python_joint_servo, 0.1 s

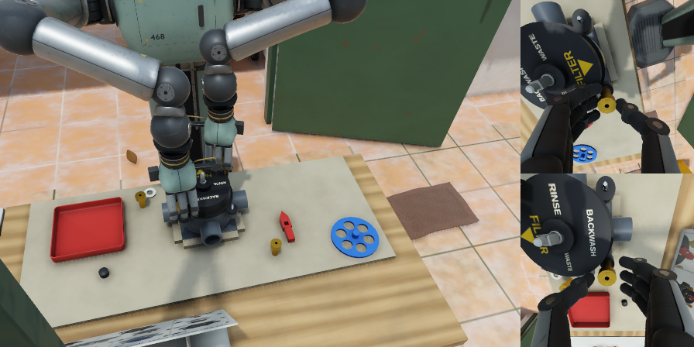R joints 111 15 -114 90 -72 21 161, 552 -64 155, -1 -1 -100, 100 5 -1, 37, tips 0 -28 145, 23 26 146, 0 27 147, -23 26 146. L joints 112 20 -107 116 -73 15 163, 432 56 156, -1 1 -100, -93 38 1, 22, tips 0 20 145, 23 -16 146, 0 -20 147, -23 -17 146. Torso joints 728. Base. Camera 1189 -75 930, -65 20 -73, 25 97 4
right.servo_j([1.938, 0.255, -1.986, 1.572, -1.261, 0.363, 2.814])
right.gripper.move(0.037)
right.move_thumb(0.000, -0.028, 0.145)
right.move_index(0.023, 0.026, 0.146)
right.move_middle(0.000, 0.027, 0.147)
right.move_ring(-0.023, 0.026, 0.146)
left.servo_j([1.950, 0.349, -1.864, 2.032, -1.279, 0.256, 2.849])
left.gripper.move(0.022)
left.move_thumb(0.000, 0.020, 0.145)
left.move_index(0.023, -0.016, 0.146)
left.move_middle(0.000, -0.020, 0.147)
left.move_ring(-0.023, -0.017, 0.146)
torso.move(0.728)
base.move(0.000, 0.000, 0.000)

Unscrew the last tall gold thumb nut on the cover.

right.servo_j([1.934, 0.262, -1.979, 1.579, -1.261, 0.350, 2.899])
right.gripper.move(0.038)
right.move_index(0.023, 0.025, 0.146)
right.move_middle(0.000, 0.026, 0.147)
right.move_ring(-0.023, 0.027, 0.146)
left.servo_j([1.940, 0.350, -1.858, 2.027, -1.286, 0.252, 2.932])
left.gripper.move(0.007)
left.move_thumb(0.000, 0.017, 0.144)
left.move_index(0.023, -0.017, 0.146)
left.move_middle(0.000, -0.015, 0.146)
